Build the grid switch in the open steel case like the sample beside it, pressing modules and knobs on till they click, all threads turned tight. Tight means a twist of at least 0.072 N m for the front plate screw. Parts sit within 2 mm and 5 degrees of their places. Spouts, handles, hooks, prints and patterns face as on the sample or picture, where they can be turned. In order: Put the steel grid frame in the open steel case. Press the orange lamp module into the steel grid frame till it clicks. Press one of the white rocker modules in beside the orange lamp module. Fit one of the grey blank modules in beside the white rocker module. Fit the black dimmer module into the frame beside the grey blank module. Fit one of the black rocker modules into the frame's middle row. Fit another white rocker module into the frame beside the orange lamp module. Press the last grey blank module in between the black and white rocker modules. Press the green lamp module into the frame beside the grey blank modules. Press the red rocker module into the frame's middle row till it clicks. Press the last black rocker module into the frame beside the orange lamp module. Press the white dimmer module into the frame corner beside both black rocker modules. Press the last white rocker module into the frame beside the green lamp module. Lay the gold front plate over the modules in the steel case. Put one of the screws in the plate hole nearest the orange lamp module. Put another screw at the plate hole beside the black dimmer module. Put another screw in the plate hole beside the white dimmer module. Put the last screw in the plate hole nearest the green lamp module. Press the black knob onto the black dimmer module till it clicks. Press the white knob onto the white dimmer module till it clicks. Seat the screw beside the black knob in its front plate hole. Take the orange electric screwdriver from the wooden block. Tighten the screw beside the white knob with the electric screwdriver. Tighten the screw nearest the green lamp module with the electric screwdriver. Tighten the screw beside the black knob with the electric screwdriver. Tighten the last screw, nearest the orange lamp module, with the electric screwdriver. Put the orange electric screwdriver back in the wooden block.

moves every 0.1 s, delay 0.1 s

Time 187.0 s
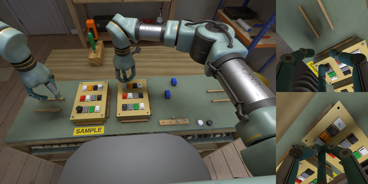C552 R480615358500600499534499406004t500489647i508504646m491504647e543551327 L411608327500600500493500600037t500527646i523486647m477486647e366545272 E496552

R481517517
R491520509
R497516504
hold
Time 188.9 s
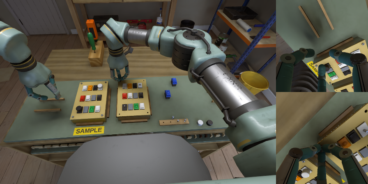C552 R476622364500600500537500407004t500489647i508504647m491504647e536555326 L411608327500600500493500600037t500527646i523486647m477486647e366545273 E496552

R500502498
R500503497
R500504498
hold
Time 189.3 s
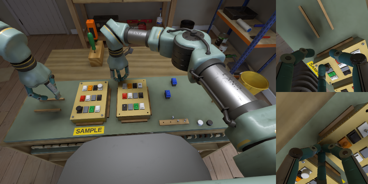C552 R476623363500600500537500407004t500489647i508504647m491504647e535555326 L411608327500600500493500600037t500527646i523486647m477486647e366545273 E496552

hold
hold
hold
R502500499
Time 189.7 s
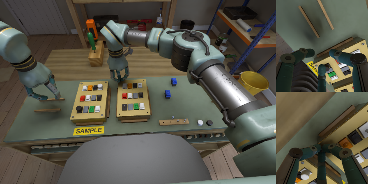C552 R475623363500600500537500407004t500489647i508504647m491504647e535556326 L411608327500600500493500600037t500527646i523486647m477486647e366545273 E496552

R502502499
R502504499
R502505499t500506497i495496497m506496497
Rt500502499i498499499m502499499
Rt500499500i501500500m499500500
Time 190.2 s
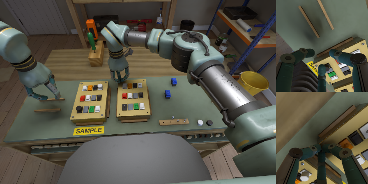C552 R476625364500600500537500407005t500489647i509504647m491504647e535557326 L411608327500600500493500600037t500527646i523486647m477486647e366545273 E496552

R501500498t500498500i502501500m498501500
Rt500497500i503502500m497501500
Rt500496500i504502500m496502500
Rt500493500i509506500m492505500
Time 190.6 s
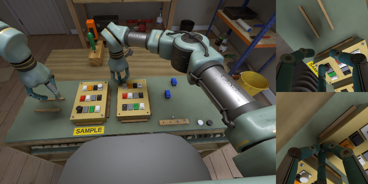C552 R476625363500600500537500407010t500486647i511505647m489505647e535557326 L411608327500600500493500600037t500527646i523486647m477486647e366545273 E496552

Rt500495500i509506500m492506500
Ri508505500m493505500
Ri505504500m495504500
hold
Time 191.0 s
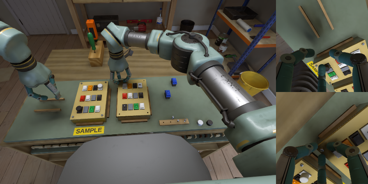C552 R476625363500600500537500407027t500480647i519511646m481511646e535557326 L411608327500600500493500600037t500527646i523486647m477487647e366545273 E496552

Ri501501500m499501500
Rm502499500
Ri499500501m503498501
Ri498499501m504498501
R501497499m503498500
R501495499i497499500
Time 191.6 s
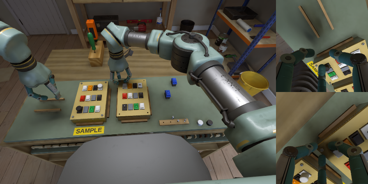C552 R476625363500600500537500407027t500480647i520512647m482511647e535557326 L411608327500600500493500600037t500527646i523486647m477486647e366545273 E496552

R501489499i498499500
R501483499
R501479499i499499500m499500500
R502478499
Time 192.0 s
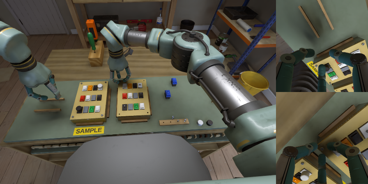C552 R476622363500600500537500407024t500480647i518511647m483510647e535554326 L411608327500600500493500600037t500527646i523486647m477486647e366545273 E496552

R502483498
hold
R501495498
hold
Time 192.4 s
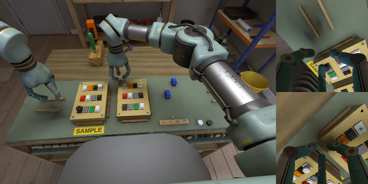C552 R476618363500600500537500407024t500480647i517510647m482510647e536552326 L411608327500600500493500600037t500527646i523486647m477486647e366545273 E496552

hold
R511497491t500501500i499499500m501500500e513503502
R522496482t500505498i495497498m505498498e531504504
R538496471500501500500t500502500i499499500m502499500
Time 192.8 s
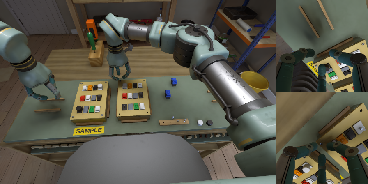C552 R478617362500600500537500407021t500482647i516509647m484509646e539552327 L411608327500600500493500600037t500527646i523486647m477486647e366545273 E496552

R549497463
R556498458
R558499455500501500500
R559499454
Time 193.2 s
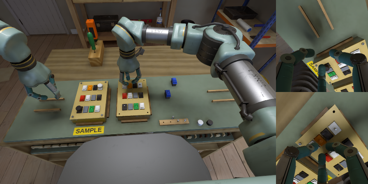C552 R492617351500600500536500407020t500482647i515509647m484509647e559552327 L411607327500600500493500600037t500527646i523486647m477486647e366545273 E496552

R559499454499502500500
R559499453
R559499453
R559499454499501500500
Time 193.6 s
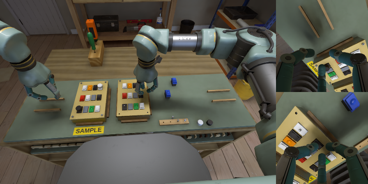C552 R510617337500600500535500406020t500482647i516509647m484509647e579553324 L410607327500600500493500600037t500527646i523486647m477486647e366545273 E496552

R560499454
R559499454500501499500
R557500455500501499500
R549507461
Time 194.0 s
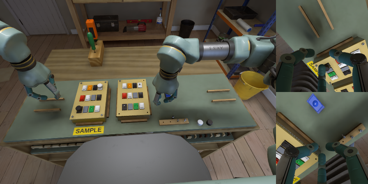C552 R528617324500600500534500406020t500482647i516509647m484509647e598553316 L410607327500600500493500600037t500527646i523486647m477486647e365545273 E496552

R539516470499501500500
R525525480499501500500
R513528490
R505521495
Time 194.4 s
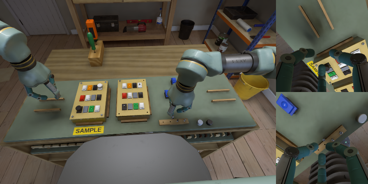C552 R537623317500600500533500406020t500482647i516509647m484509647e607557310 L410607327500600500493500600037t500527646i523486647m477487647e365545273 E496552

R501512498
hold
hold
hold
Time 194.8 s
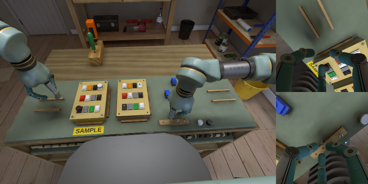C552 R538626316500600500533500406020t500482647i516509647m484509647e607559310 L410607327500600500493500600037t500527646i523486647m477486647e365545273 E496552

hold
hold
hold
R500499500
R499499500
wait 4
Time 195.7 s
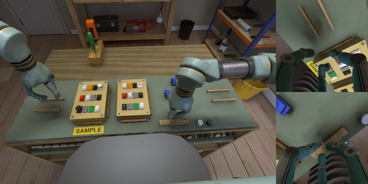C552 R537626317500600500533500406020t500482647i516509647m484509647e607559310 L410607327500600500493500600037t500527646i523486647m477487647e365545273 E496552

R501508499
R502517499
R502522498
R502521498
R501514499
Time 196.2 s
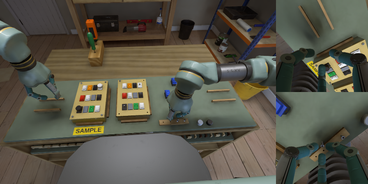C552 R538630317500600500533500406020t500482647i516509647m484509647e607561310 L410607327500600500493500600037t500527646i523486647m477486647e365545273 E496552

hold
hold
Rt500505500i496498500m504498500
Rt500506500i495497500
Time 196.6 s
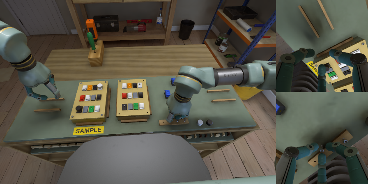C552 R538634316500600500533500406020t500482647i516509647m485509647e607564309 L410607327500600500493500600037t500527646i523486647m477487647e365545273 E496552

Rt500506500i495497500m505497500
Rt500506500i495497500m505497500
Rt500506500i495497500m505497500
Ri497498500m501499500
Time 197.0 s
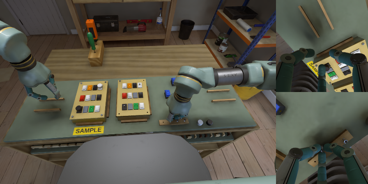C552 R538634316500600500533500406007t500490647i510506647m489506647e607564309 L410607327500600500493500600037t500527646i523486647m477486647e365545273 E496552

Rt500503497i494497496m505497496
Rt500506495i490494493m510495493
Ri489494493m511494493
Ri490495494m510495495
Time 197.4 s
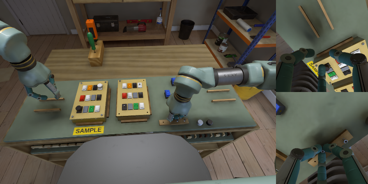C552 R538634316500600500533500406004t500491646i509505647m490505646e607564309 L410607327500600500493500600037t500527646i523486647m477487647e365545273 E496552

R501497499
R501486499m509496495
R500472499i490497495m510496495
R499457499
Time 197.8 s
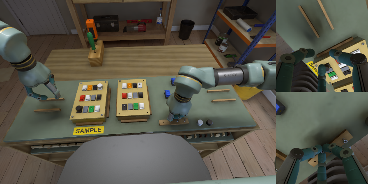C552 R538633316500600500533500406004t500492646i509504646m490505646e607563309 L410607327500600500493500600037t500527646i523486647m477486647e365545273 E496552

R495449499
R480453499
R463464499500499500500
R445478499500498500500
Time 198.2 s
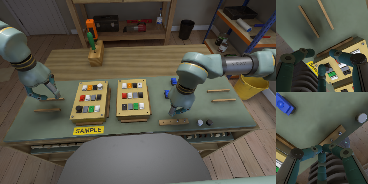C552 R535618317500600500533500406004t500492646i509505646m490505646e603554313 L410607327500600500493500600037t500527646i523486647m477486647e365545273 E496552

R434489500
R428495499500498500500
R426498498
R425499498500498500500
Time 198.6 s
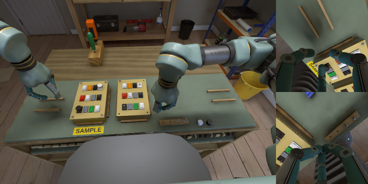C552 R516615317500600500535500406004t500492646i509505646m490505646e583554323 L410607327500600500493500600037t500527646i523486647m477486647e365545273 E496552

R426499498
R427499499
R430499499500499501500
R441504499t500505498i489497495
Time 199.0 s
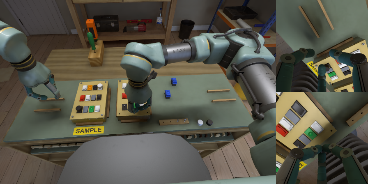C552 R493615316501600500536499407004t500492646i509505646m490505646e559554328 L410607327500600500493500600037t500527646i523486647m477486647e366545273 E496552

R455510498500499501500
R472517498
R486520499
R494516499
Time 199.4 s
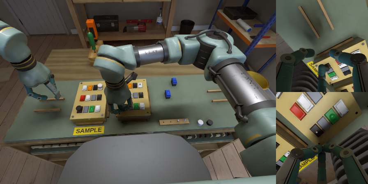C552 R480617316501600499537499407004t500492646i509506647m490505646e549556328 L411607327500600500493500600037t500527646i523486647m477486647e366545273 E496552

hold
R500503499
hold
Rt500504498i489496494m511496495
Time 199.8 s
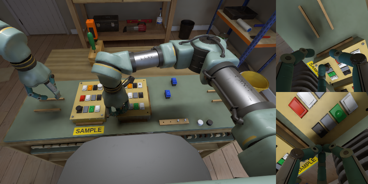C552 R478622316500600499537499407004t500492646i509506647m490505646e547559327 L411607327500600500493500600037t500527646i523486647m477486647e366545273 E496552

hold
hold
hold
R502499499
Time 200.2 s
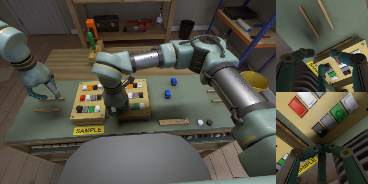C552 R478622316500600499537499407004t500492646i509506647m490506647e548559327 L411607327500600500493500600037t500527646i523486647m477486647e366545273 E496552

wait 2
R502497500
R503496501
R503497501m512496494
hold
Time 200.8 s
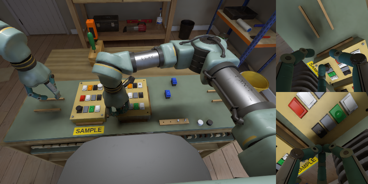C552 R479621316500600499537499407004t500492646i509506647m490506647e548559327 L411607327500600500493500600037t500527646i523486647m477486647e366545273 E496552

R501501499
R500502498
R500503498
R500503499
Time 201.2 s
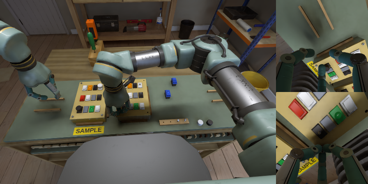C552 R479622316500600499537499407004t500491646i509506647m491506647e548559327 L411607327500600500493500600037t500527646i523486647m477486647e366545273 E496552

R501502499
R501501499
hold
hold
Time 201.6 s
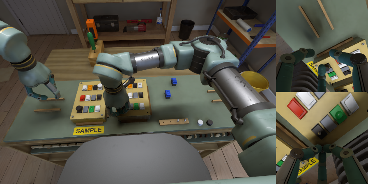C552 R479623316500600499537499407004t500491646i508506647m491506647e548560327 L411607327500600500493500600037t500527646i523486647m477487647e366545273 E496552

hold
R501501499
R501503499
R501505500
R501505500t500503499i492496496m508496496
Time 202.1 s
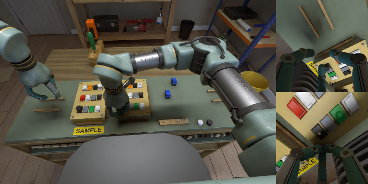C552 R479623316500600499537499407004t500491646i508506647m491506647e548560327 L411607327500600500493500600037t500527646i523486647m477486647e366545273 E496552

Rt500501500i497499499m503499499
Rt500499500i501500500m499500500
Rt500498500i502501500m498501500
Rt500497500i503502500m497502500
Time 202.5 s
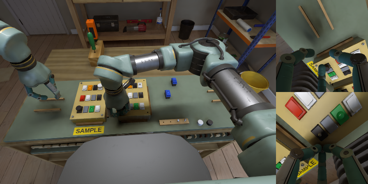C552 R479625317500600499537499407007t500490647i510506647m489506647e548561327 L411607327500600500493500600037t500527646i523486647m477486647e366545273 E496552

Rt500496500i504503500m497503500
Rt500490500i508505500m492505500
Rt500489500i508504500m492505500
Rt500491500m493503500
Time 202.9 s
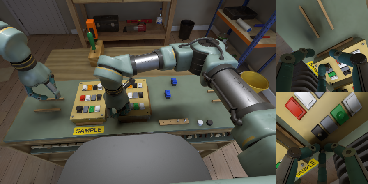C552 R479625317500600499537499407020t500483647i515510647m485510647e548561327 L411607327500600500493500600037t500527646i523486647m477486647e366545273 E496552

Rt500494500i502500500m499500500
Rt500498500i499499500
Rt500505499i495496498m506496498
Rt500510497i491494496m509494496
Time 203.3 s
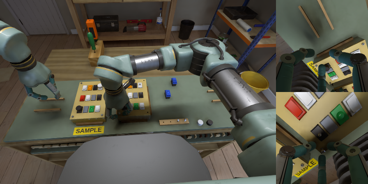C552 R479625316500600499537499407028t500476646i517510646m482511647e548561327 L411607327500600500493500600037t500527646i523486647m477486647e366545273 E496552

Rm508495496
Ri495497498
R501497499t500495502i506504503m494504503
R501494499t500494503i508506504m492505504
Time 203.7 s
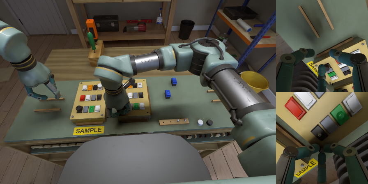C552 R479625316500600499537499407010t500486644i510505643m489506643e548561327 L411607327500600500493500600037t500527646i523486647m477486647e366545273 E496552

R501489499i508505503
R501483499i503502501m498501501
R501480499
R501479499i499499500
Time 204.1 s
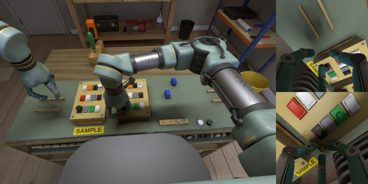C552 R479622317500600500537500407025t500480646i518511647m482510647e548559327 L411607327500600500493500600037t500527646i523486647m477487647e366545273 E496552

R501484498
hold
hold
hold
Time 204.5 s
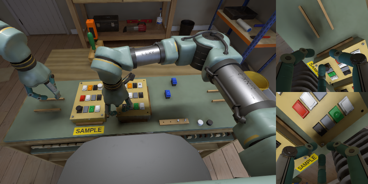C552 R479618316500600500537500407025t500480647i517510647m482510647e548556328 L411607327500600500493500600037t500527646i523486647m477486647e366545273 E496552

hold
R513497498501501500500i499500500
R527496498501503500500t500504499i495497498m505497498
R545496497500506500500t500502500i499499500m502499500
R558497496500508500500t500503499i496498499m504498499
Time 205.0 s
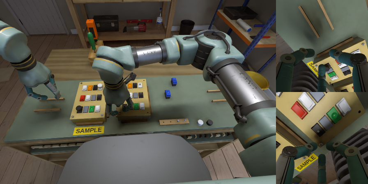C552 R483617316500600500535500407020t500481646i515509646m485509646e554556328 L411607327500600500493500600037t500527646i523486647m477486647e366545273 E496552

R566498494500509500500t500499501i501501501m499501501e564507493
R570499493500509500500t500500501e569506489
R572499493500510500500m499501501
R572500493500510500500
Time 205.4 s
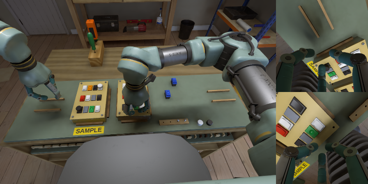C552 R502617315500600500527500404020t500482647i515509647m485509647e574558325 L411608327500600500493500600037t500527646i523486647m477486647e366545273 E496552

R572499494500510500500
R572499494500509500500
R572499494500509499500
R569500493500509499500
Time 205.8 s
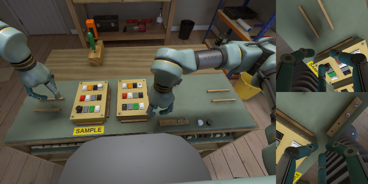C552 R520617314499600500518500402020t500482647i515509647m484509647e591557320 L410607327500600500493500600037t500527646i523486647m477486647e365545273 E496552

R559508494500508499500
R545517495500506500500
R528525497499504500500
R514527498
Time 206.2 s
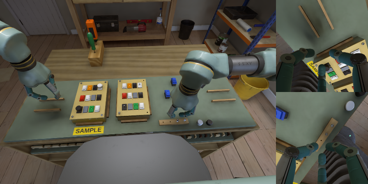C552 R539619313500600500509500400020t500482647i515509647m485509647e609557308 L410607327500600500493500600037t500527646i523486647m477486647e365545273 E496552

R506520499
R502512499
hold
hold
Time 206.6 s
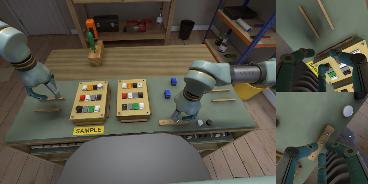C552 R543626312500600499507499400020t500482647i515509647m485509647e613561305 L410607327500600500493500600037t500527646i523486647m477486647e365545273 E496552

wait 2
R500499499
hold
R499499499
hold
R499499499
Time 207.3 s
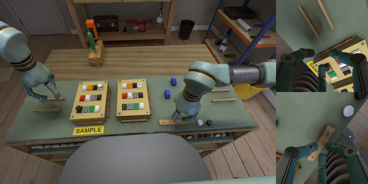C552 R543626312500600499507499400020t500482647i515509647m485509647e612562305 L410607327500600500493500600037t500527646i523486647m477486647e365545273 E496552

hold
hold
R501508499
R501517498
R502522498
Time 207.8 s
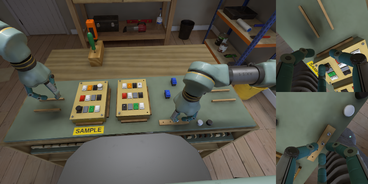C552 R543628312500600499507499400020t500482647i515509647m485509647e612563305 L410607327500600500493500600037t500527646i523486647m477486647e365545273 E496552

R501520498
R501514499
hold
hold
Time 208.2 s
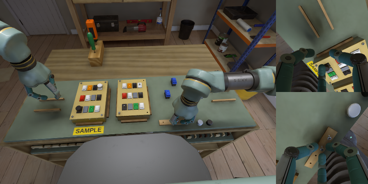C552 R543634312500600499507499400020t500482647i515509647m485509647e612566305 L410607327500600500493500600037t500527646i523486647m477486647e365545273 E496552

Rt500505500i496498500m504497500
Rt500506500i496497500m505497500
Rt500506500i495497500m505497500
Rt500506500i495497500m505497500
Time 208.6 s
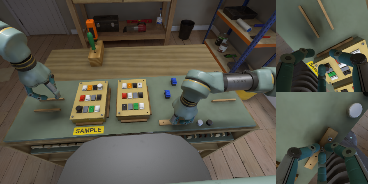C552 R543634312500600499507499400012t500487647i512507647m488507647e612566305 L410607327500600500493500600037t500527646i523486647m477486647e365545273 E496552

Rt500506500i495497500m505497500
Rt500502499i497498499m501499499
Rt500504497i495497496m506497496
Rt500507496i491495494m510494494
